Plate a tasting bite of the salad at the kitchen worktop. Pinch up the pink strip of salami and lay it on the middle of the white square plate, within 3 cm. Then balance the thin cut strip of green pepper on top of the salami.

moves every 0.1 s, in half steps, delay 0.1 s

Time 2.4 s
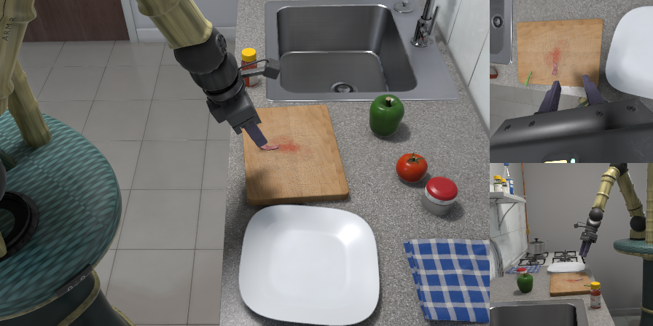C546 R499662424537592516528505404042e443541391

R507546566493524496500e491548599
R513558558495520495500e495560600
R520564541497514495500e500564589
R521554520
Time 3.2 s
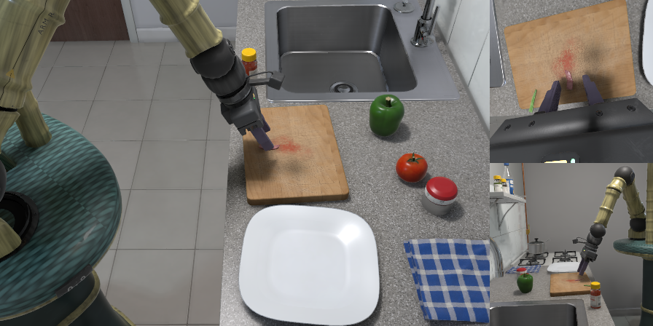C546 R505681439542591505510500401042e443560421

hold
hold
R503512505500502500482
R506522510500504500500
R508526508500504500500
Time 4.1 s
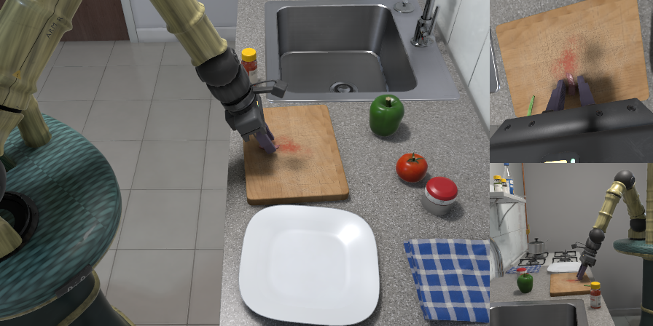C546 R506687440542591504508500400024e444566426

hold
hold
R500498500500500500486
hold
hold
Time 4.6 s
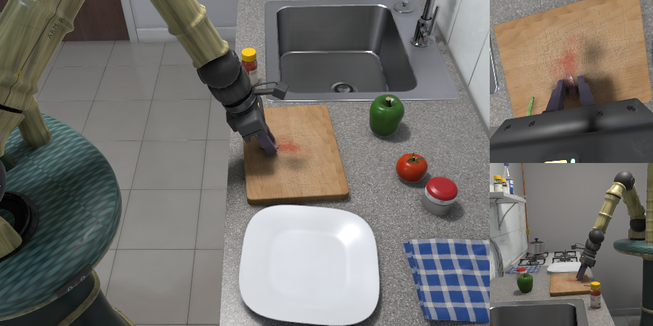C546 R507688441542591504508500400019e445567426

R500500500
hold
hold
R501488496
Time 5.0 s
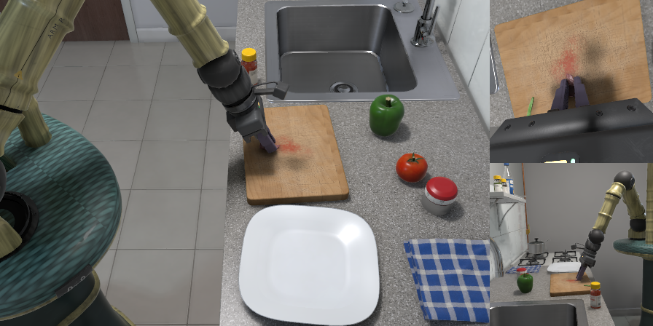C546 R507688441542591504508500400013e445567426

R503474490
R502458476500502500500
R505456460500504500500
R512468435500508500500
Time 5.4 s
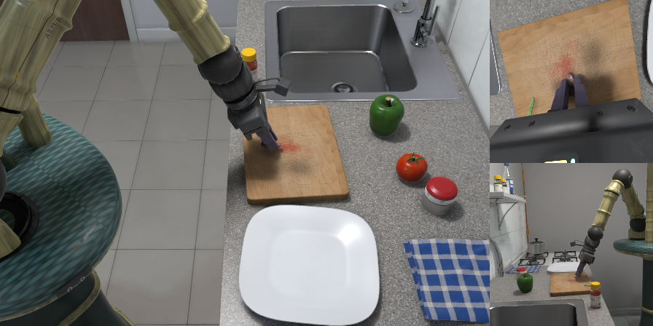C546 R508683437542591503507500400013e446562421

R517486414499512502500
R520496406499514502500
R521498402500516500500
R522500396500518500500
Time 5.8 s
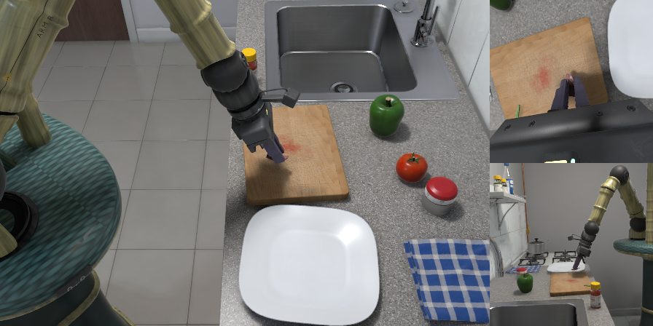C546 R511678421541591500500500400013e448557414

R522500396499518502500
R522500398498518501500
R522500398498516499500
R521502402500516500500
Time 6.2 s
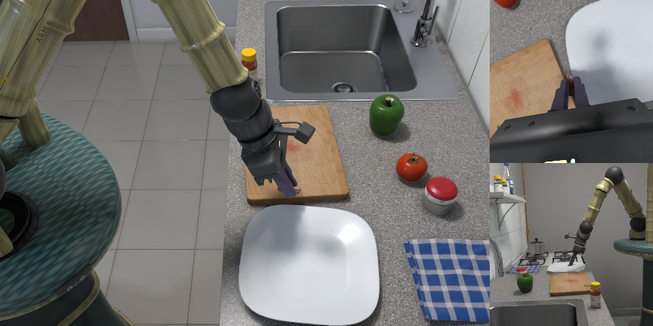C546 R516678399540591495486500401013e453557407

R520506406500516500500
R519520414500512500500
R517530432500508500500
R515532454
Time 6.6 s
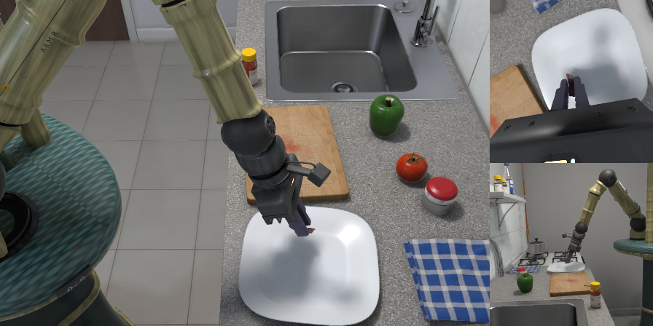C546 R520681379540591490476500403013e461559401

R510526472
R505514489
R501504498
hold
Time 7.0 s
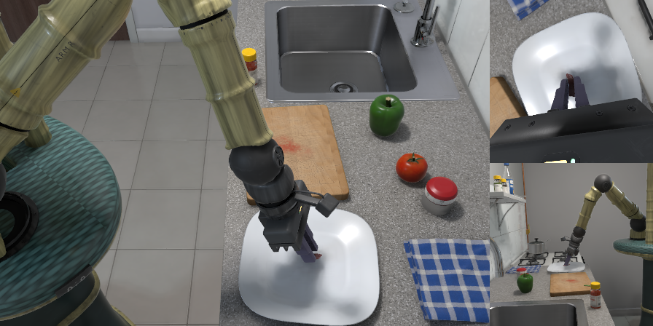C546 R522686372539591490474500403013e466565402

hold
hold
R500500500
R500504500
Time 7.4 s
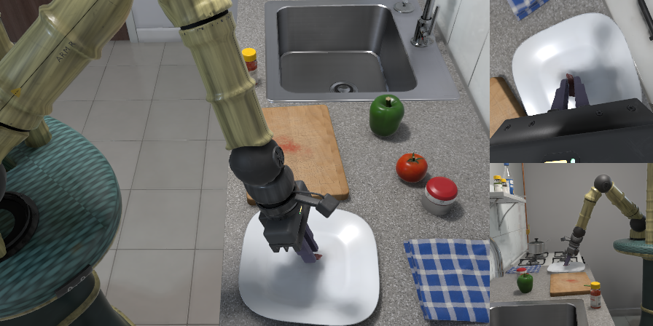C546 R522686371539591490474500403013e467566402

R500514500
R500520500
R500518500
R500514500
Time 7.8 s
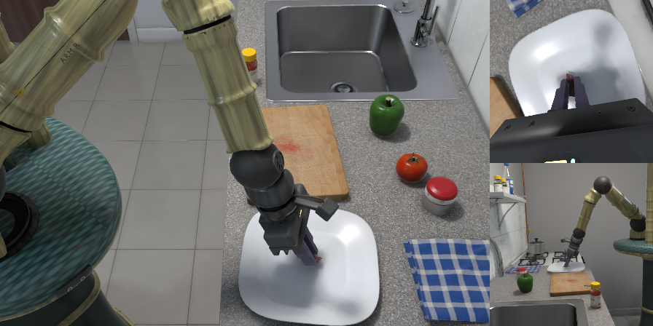C546 R522689371539591490474500403013e468568404

R500512500
R500508500500500500511
R498504499
hold
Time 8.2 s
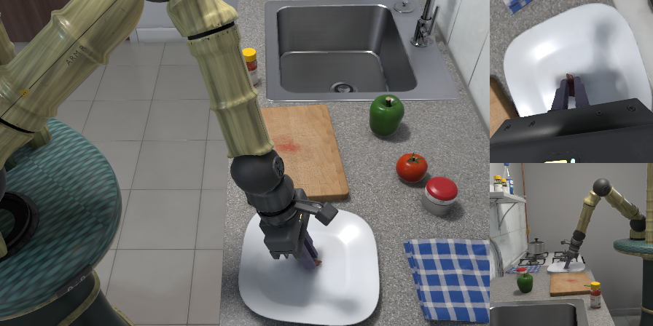C546 R522692372539591490474500403021e469571405

hold
R500500500
hold
hold
R499482504
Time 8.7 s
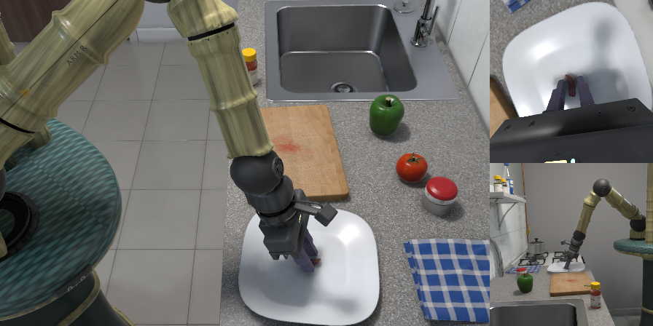C546 R522692372539591490474500403024e469572406

R497460510
R490440522501500502500
R484434535502502507509
R482448551502502509500
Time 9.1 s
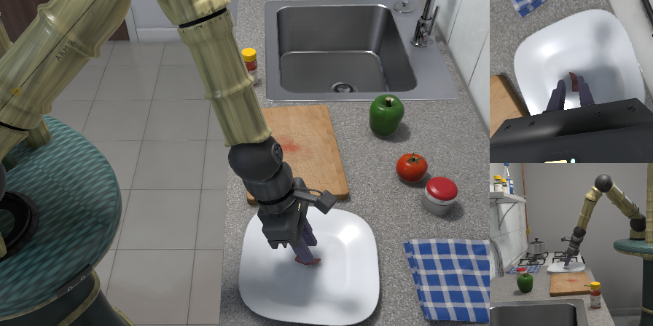C546 R521684374539592490474500403024e465563400

R481466563502502509500
R474484578504502509500
R467492590504504509500
R464498600504504509500
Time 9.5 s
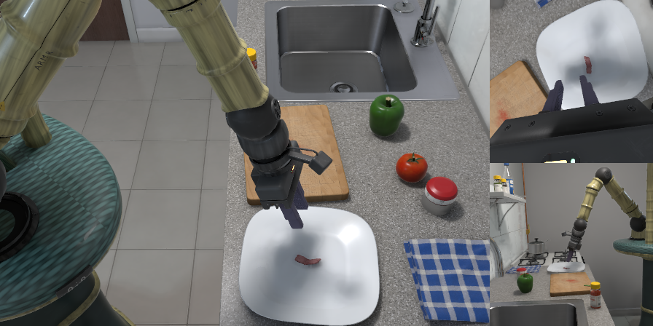C546 R517676387533594491473500404033e462552384

R461502603502504509500
R461502603502504507500
R462500602501504502500
R464500602
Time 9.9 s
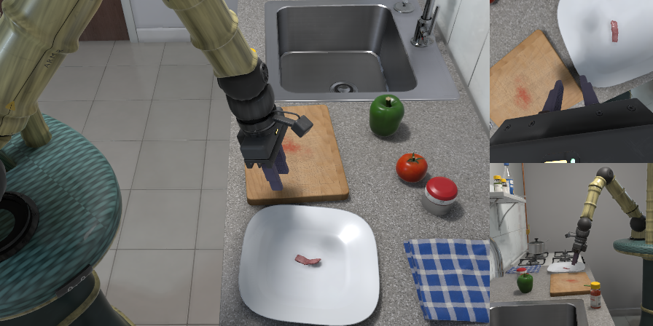C546 R509676409527596491469500405033e461553389

R464500602499504498500e473512569
R464500600498504493500
R462498602498504491500
R462498600497504489500
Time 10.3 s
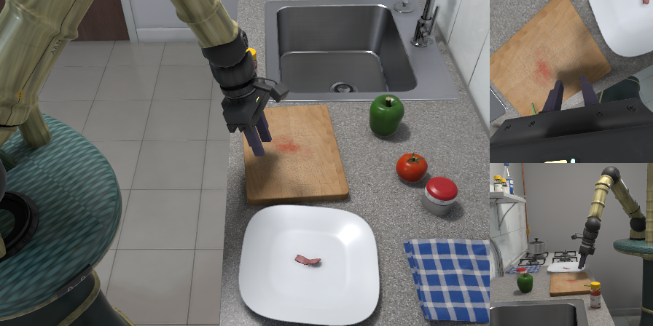C546 R501676431528595490467500406033e455555404

R464500600495504486500
R464502600495504486500
R468506595497502489500
R476512579498500493500
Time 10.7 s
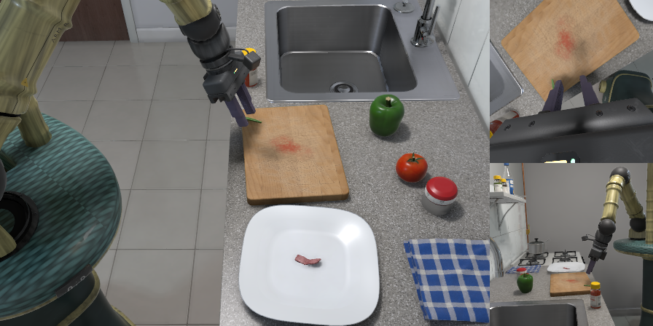C546 R493676453536592486464500407033e447561419

R490520553
R498522529501500498500
R499512510
hold
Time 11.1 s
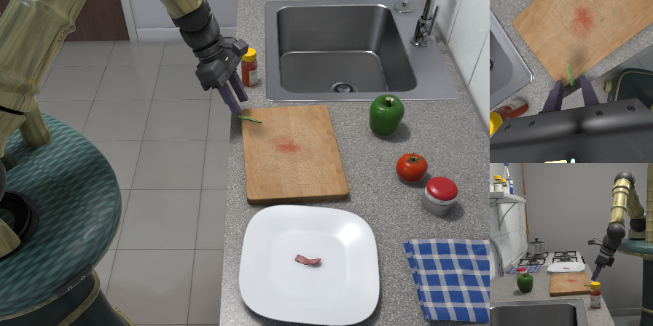C546 R490680465539591484463500407033e444568427

R500498500500500500500
hold
hold
R512510493500502500487
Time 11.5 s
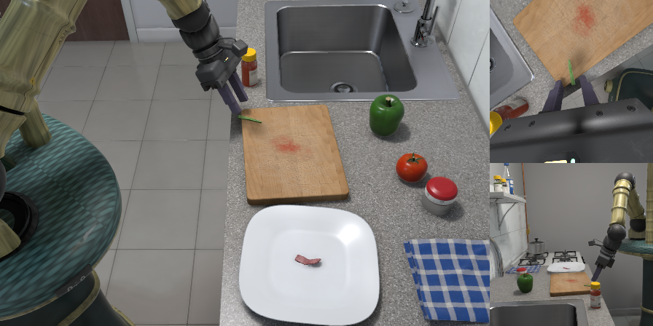C546 R490680466540591485463500407033e444568428

R524520488
R528526489500502500500
R523526492
R516522494
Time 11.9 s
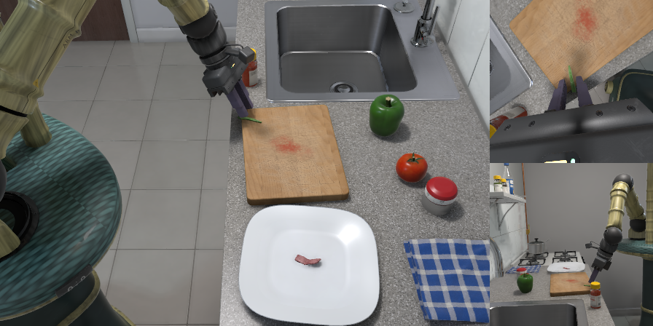C546 R494684464539591484462500407020e447571428

R509516496
R503510497
hold
hold
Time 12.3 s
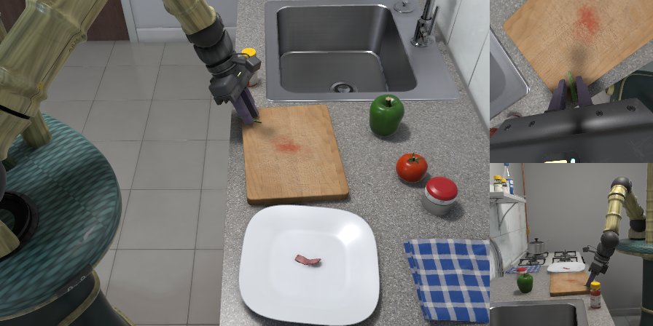C546 R496688463539591484462500407020e449574429

hold
R500500500500500500489
hold
hold
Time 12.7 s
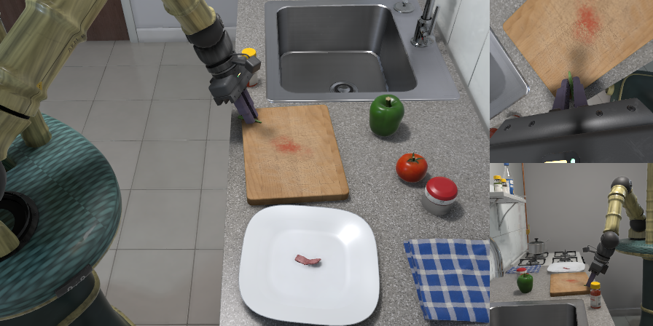C546 R496688463539591484462500407008e449574429

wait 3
R499492502
R499486502
R500482500
R501484498
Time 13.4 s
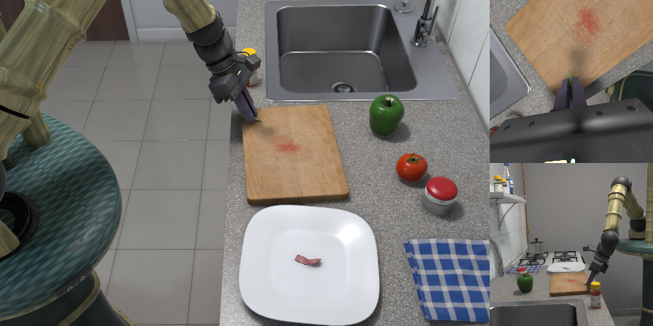C546 R496686463539591484462500407007e449573428

R500490500
R500496500
hold
hold
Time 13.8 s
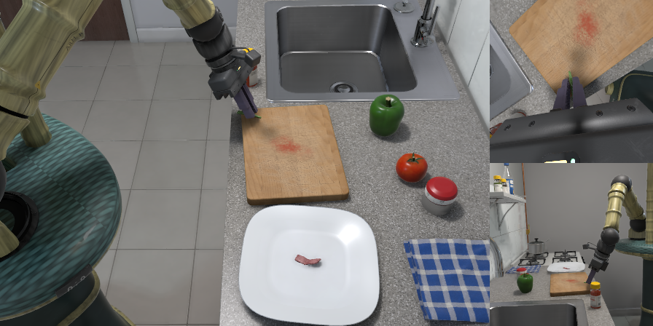C546 R496684463539591484462500407007e449572427

R502488492
R505476483
R513470462
R518474441
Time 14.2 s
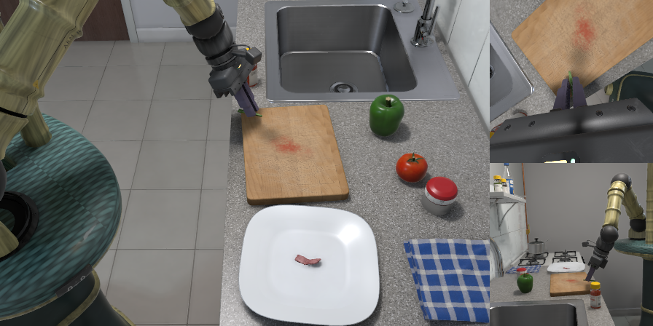C546 R497681460539591484462500407007e449569426

R526484422499500498500
R529494408497500495500
R529498402497498495500
R529500402497498495500
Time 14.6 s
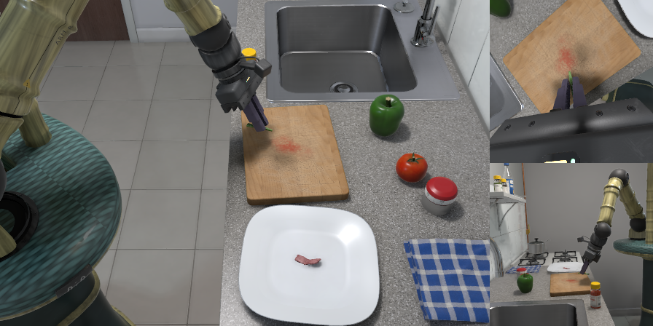C546 R503678443542589483463500407007e449562418

R529500402498498493500
R529500402498498493500
R530498405497498495500e489494501
R530498407497498495500e486502513
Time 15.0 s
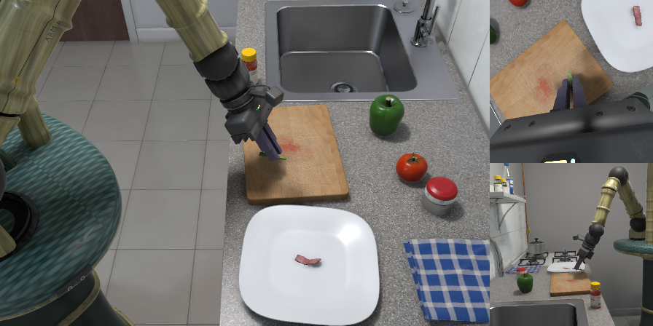C546 R509678422546587483464500407007e449559414

R524498420497498495500e489506516
R518498434497498495500e510500492
R516500442e533492461
R522500434499498496500e550488433
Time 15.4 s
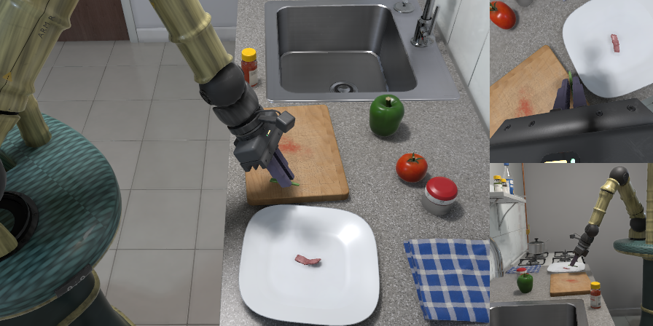C546 R514678405549585482466500406007e448559415

R527502416497498495500
R530510415499498496500
R530518421499498496500e567506400
R525524438e560514411
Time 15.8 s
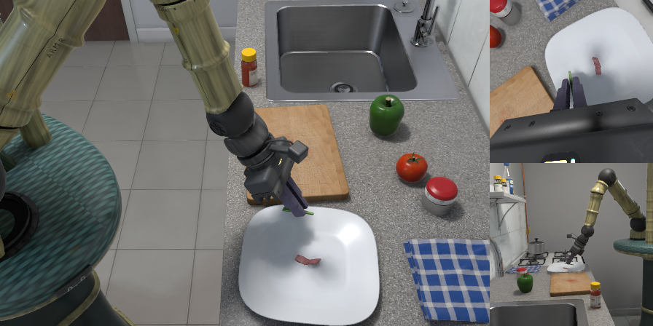C546 R520680388552583482467500406007e460557399

R517524461e545518436
R509518482e529514462
hold
hold
